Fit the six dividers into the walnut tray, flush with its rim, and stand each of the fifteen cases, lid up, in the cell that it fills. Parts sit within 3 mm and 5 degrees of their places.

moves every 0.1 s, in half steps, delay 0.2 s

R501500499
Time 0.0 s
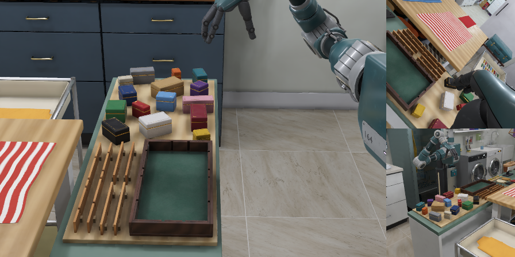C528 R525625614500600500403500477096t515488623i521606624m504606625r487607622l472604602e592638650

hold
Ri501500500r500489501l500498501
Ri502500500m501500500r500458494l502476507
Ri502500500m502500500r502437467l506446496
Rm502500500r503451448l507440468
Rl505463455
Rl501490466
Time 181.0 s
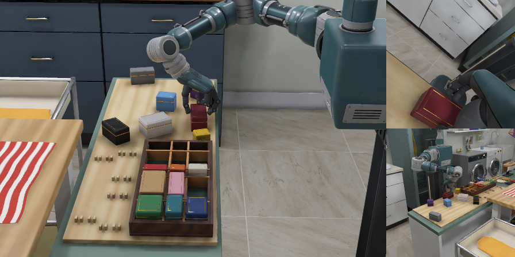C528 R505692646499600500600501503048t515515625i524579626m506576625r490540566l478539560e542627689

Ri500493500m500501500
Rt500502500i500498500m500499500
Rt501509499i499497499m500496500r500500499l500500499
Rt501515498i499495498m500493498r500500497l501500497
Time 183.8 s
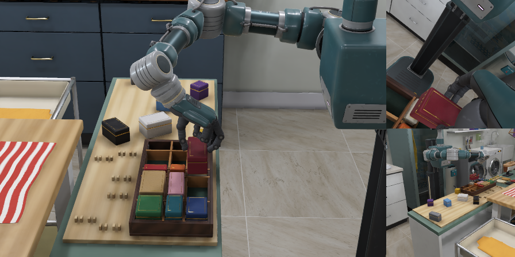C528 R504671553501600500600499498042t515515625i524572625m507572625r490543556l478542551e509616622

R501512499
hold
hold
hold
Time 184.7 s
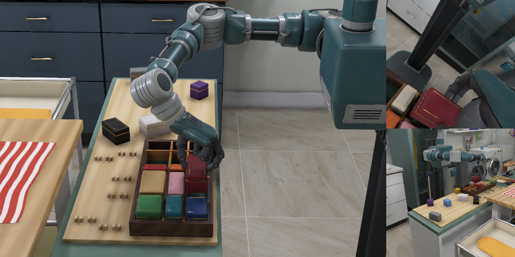C528 R504678547499600498600501498042t515515625i524572625m507572625r490543556l478542551e509620617

R501518499
R501518499e500502494
R503524500e500504494
R501526499e500514497
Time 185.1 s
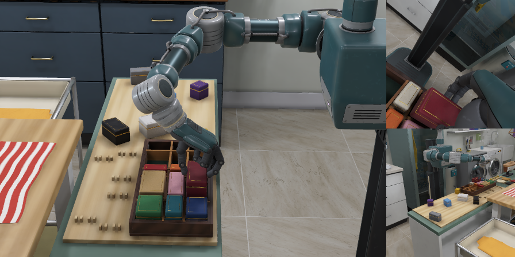C528 R504683547498600497600502497042t515515625i524572625m507572625r490543556l478542551e509623618

R503520500
R501510499
hold
R501500499
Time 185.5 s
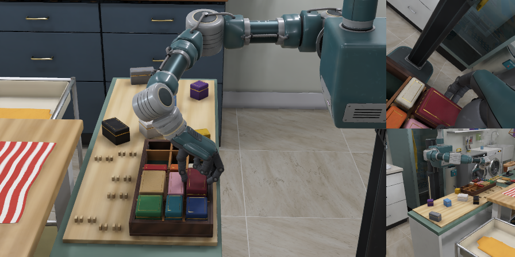C528 R504688547498600497600501497042t515515625i524572625m507572625r490543556l478542551e509625618

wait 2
R503502500t501508499i500496499m500496499
Rt500499500i500499500m500499500
R501504499i500501500m500501500
R500502500t500499500i500502500m500502500
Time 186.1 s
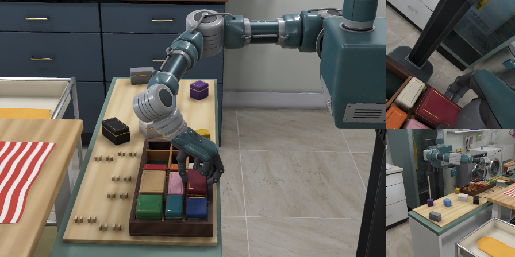C528 R504688547498600497600502497043t515514624i524572625m507572625r490543556l478542551e509625618

R500494500t500498500i500502500m500502500
R501484501t500497500i500502500m500502500
R503462511501498499500t500494500i500508500m500508500r500498504l500499503
R504448532501496499500t500498500
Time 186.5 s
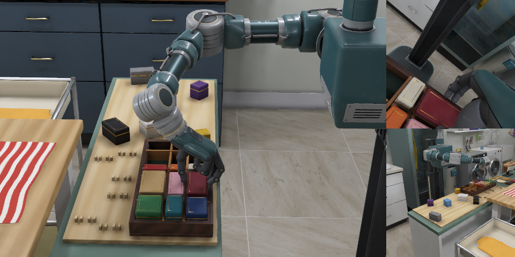C528 R504687547498600497600502497047t515513624i524575625m507575625r490543556l478542551e509625618

R506462568500490500500r500498507l501498506e502470558
R508484600500486500500t500502500i499502500r500500504e506478585
R508496617501484499500r500500504l500500503e511494595
R506500619501484499500l500500502e516496595
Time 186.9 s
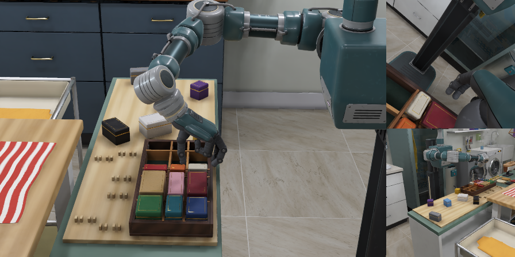C528 R504679557498600497600502503057t515510624i524582625m507582625r490541562l479540556e509620625

R506500616501484499500r500500502e522494592
R508500615504484499500e527494589
R508500615504484499500r500499501l500500501e532494585
R506500613503484500500r500499501e536500583
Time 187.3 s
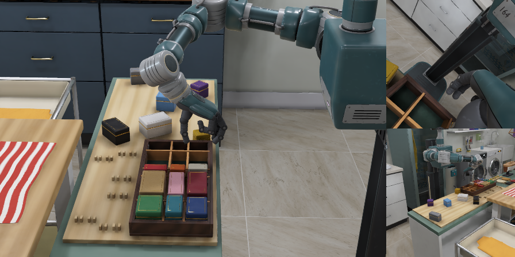C528 R505679583499600497599502514056t515511624i523582625m507582625r490541565l478539559e513618646

R505506612501484499500e539502578
R506514602501486499500e540502570
R506530568503490500500e524512541
R504542532
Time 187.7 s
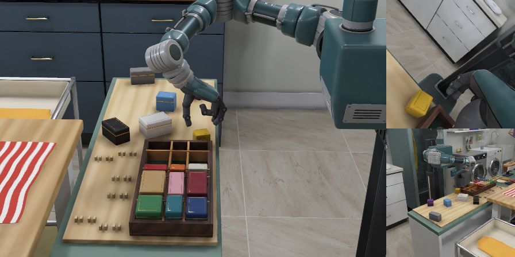C528 R507680607499600498597501526056t515511624i523582625m507582625r490540566l478540559e520617664

R501534507
hold
hold
hold
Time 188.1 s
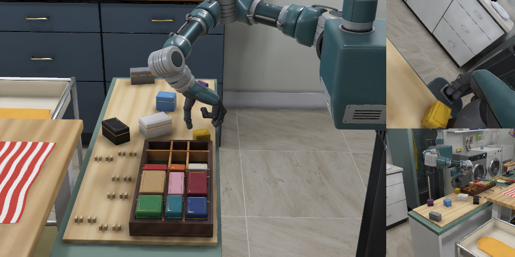C528 R507687614499600499596501529056t515511624i523583625m507582625r490540566l478540559e524620670

hold
R503516497t500503500i500497500m500497500
R501530496501502499500t500505500i500495500m500495500
R501532496t500505500m500495500
R501524496500502500500t500504500i500495500m500495500
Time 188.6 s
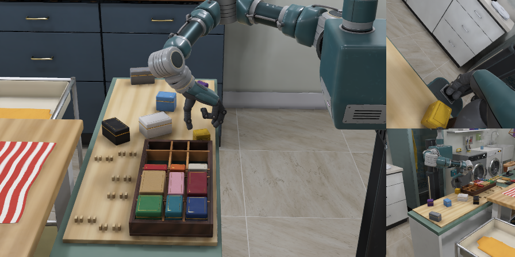C528 R507689614499600500596501528053t515512624i523581625m507581625r490540566l478540559e523622669

R503514497t500504500i500495500m500495500
Rt500504500i500495500m500495500
Rt500504500i500495500m500495500
Rt500499500i500495500m500494500
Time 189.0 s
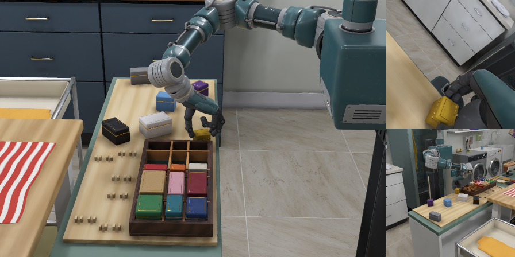C528 R507694614500600500596500527042t515517624i523574626m507574625r490540566l478540559e523624669

Rt500504499i500498499m500498499
Rt501511498i500497499m499497498r500500498l501500498
Rt501517497i500496499m499496498r500500497
Ri499494499m500494498r500500497l501500497
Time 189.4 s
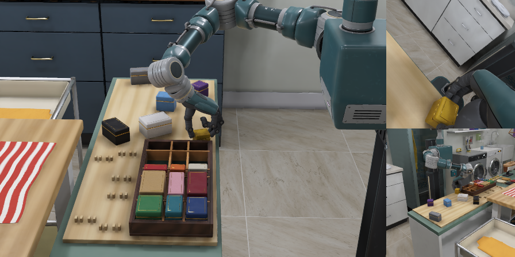C528 R507694614500600500596500527039t515516625i524571625m507571626r490540566l478540559e523624669

R503496497t501515498i499492499m500493498r500500497
R503478497r500500497l500500498
R501456499500502500500r500500497l500500498e504474504
R499426496500510500500r500500497l500501498
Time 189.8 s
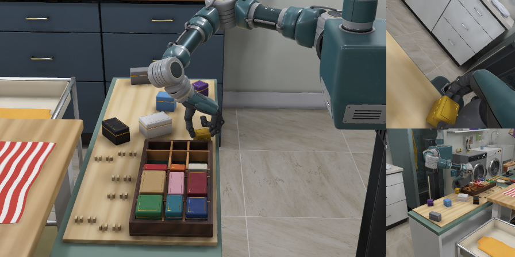C528 R507694614500600500596500527037t515520624i523572625m506572625r490540562l479540556e523624669

R496408490501522499500
R489424483501544499500r500501498l500501498
R483454477500564500500e510480510
R479476476500574500500
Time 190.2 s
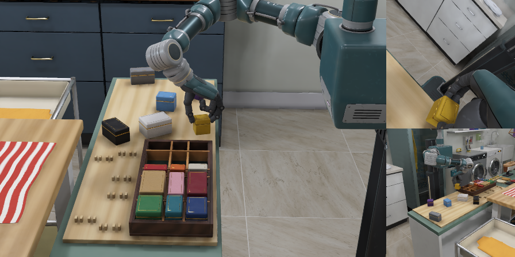C528 R506679613500600500598500520037t515520625i523572626m506572625r490540559l479540554e524617670

R480486475500576500500r499501498l500501498
R480492475500576500500e519502524
R480496475501576501500e521500527
R481498473501576501500r500502499e524500530
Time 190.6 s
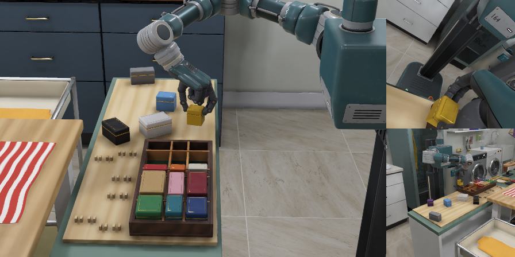C528 R502672608501600500593499463037t515520625i523572626m506572625r490541557l478542551e528615675

R481500473499576501500e526496528
R480502475499576501500
R481504476499576501500
R483510475501574501500e526494525
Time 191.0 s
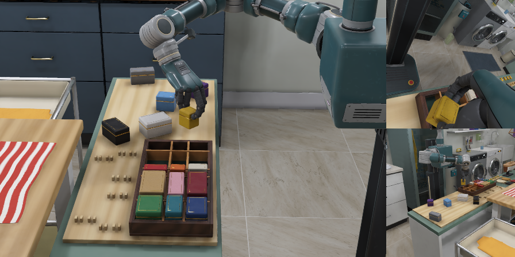C528 R498672603500600500564500424037t515520625i523572626m506572625r490543556l478542551e532614679

R484518476501572501500e520488517
R489534480499556501500e513492510
R493544487499536501500e503506503
R497532494
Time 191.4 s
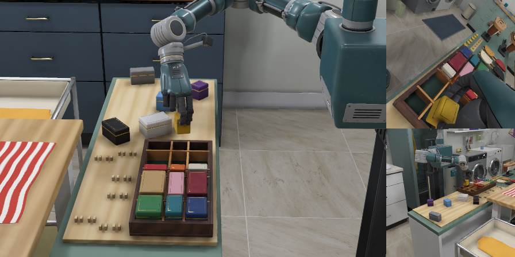C528 R493674598500600501515501401037t515520625i523572626m506572625r490543555l478542551e536612683

R501512496500504500500
hold
hold
R503508497501500499500
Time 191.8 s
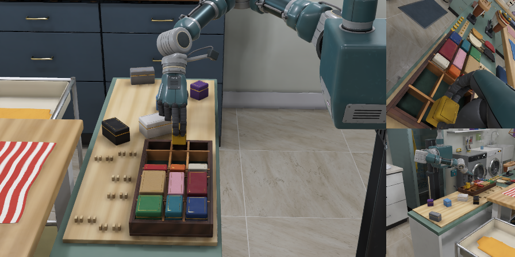C528 R492681597501600500498500400037t515520625i523572626m506572625r490543555l478542551e537613684

R501520496503500497500
R501522496
R501520499
R503524500
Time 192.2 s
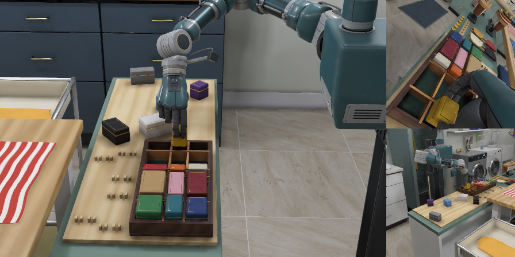C528 R492683597502600501498501400037t515520625i523572626m506572625r490543555l478542551e536614683

R501528499
R501526499
R503520497
R503514497
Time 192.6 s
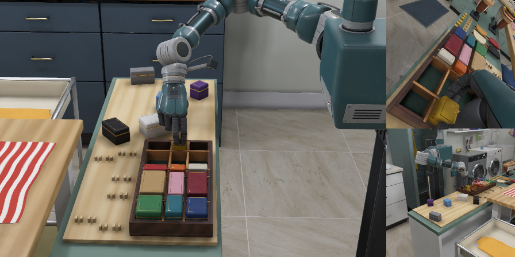C528 R492688597502600501498501400037t515520625i523572626m506572625r490543555l478542551e535616682

R501508499e497500497
hold
hold
R503500497
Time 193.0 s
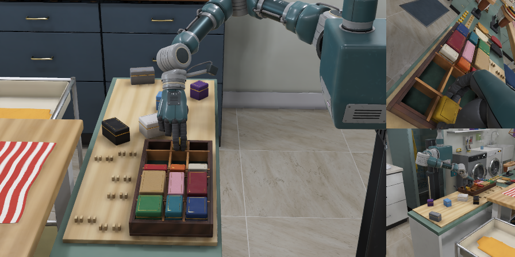C528 R492692597502600501498501400037t515520625i524572626m506572625r490543555l478542551e534618682

hold
hold
hold
Rt500507499i500496499m500497499
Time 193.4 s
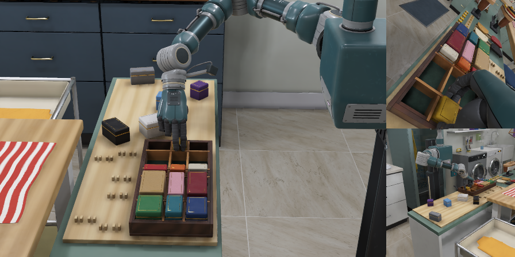C528 R492692597502600501498501400037t515520625i524572626m506572625r490543555l478542551e534617682

R501502499t500501500i500499500m500499500
Rt500499500i500501500m500501500
R501500499t500499500i500502500m500502500
R501494499t500499500i500503500m500503500
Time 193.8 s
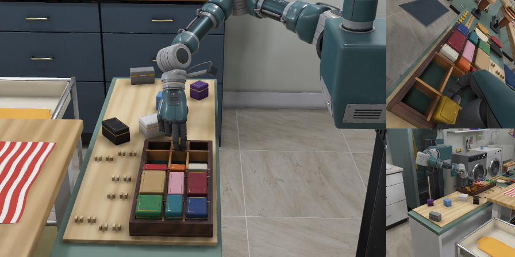C528 R492692597502600501498501400039t515518625i524572626m506572625r490543555l478542551e534617682

R503482500t500498500i500503500m500503500
R501452510t500493500i500508500m500508501r500498504l500499503
R497430528500502500500i500508500m500508501
R489442568500506500500m500506500r500498507l501498506e547484538
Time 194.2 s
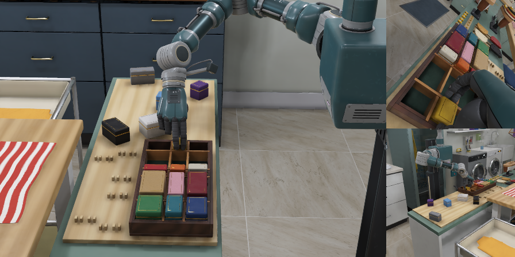C528 R492689597502600501498501400045t515516625i524576626m506575625r490543556l478542551e534617682

R484470605500508500500t500499500l500499503e561500549
R481490625499508501500r500500504l500500503e567518552
R482496629500508503500r500500502l500500502e565518545
R481498627501510501500r500500502e555518535
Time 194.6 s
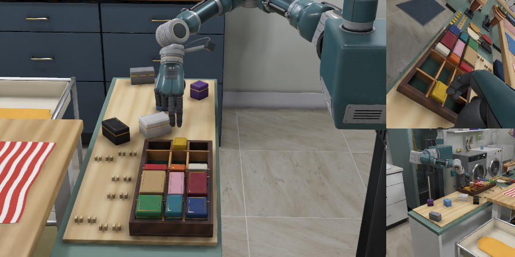C528 R489679614501600500494500400057t515511625i524583626m506583625r490540563l478540556e544614690

R480498626501510501500r500500502e547512527
R481500627501508501500l501500501
R481500627501508501500
R481500627501510501500
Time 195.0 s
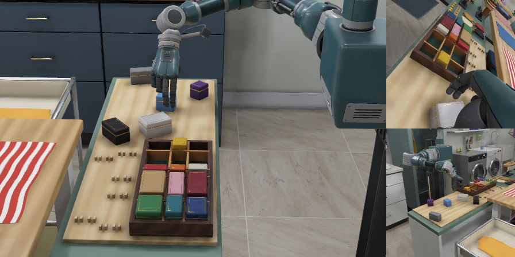C528 R485679642500600500487500401057t515511625i524583626m506583625r490541565l478540558e557618698

R482506620501508501500l500499501e514506506
R489528585501506501500
R495544542
R499534513
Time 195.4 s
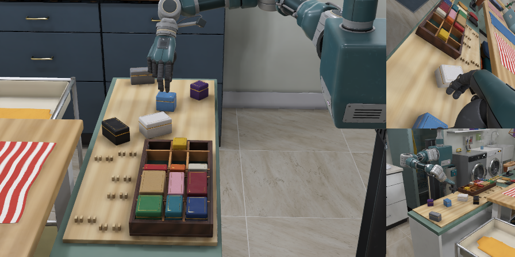C528 R481680669499600499481499402057t515511625i524583626m506583625r490541566l479539559e562620701

hold
hold
R503498497
R501502499t500502500i500498500m500497500
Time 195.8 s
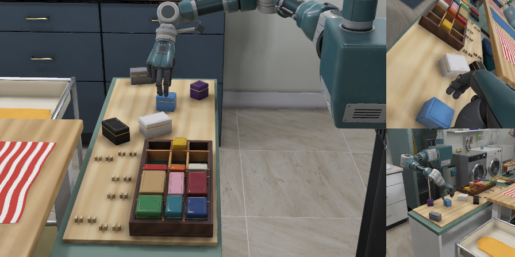C528 R481686672499600500481499402057t515511625i524583626m506583625r490541566l478539560e561622700

R501516499t500504500i500495500m500495500
R501530499t500504500m500495500
R500532497500500497500t500504500i500495500m500495500
R501524496t500504500i500495500m500495500
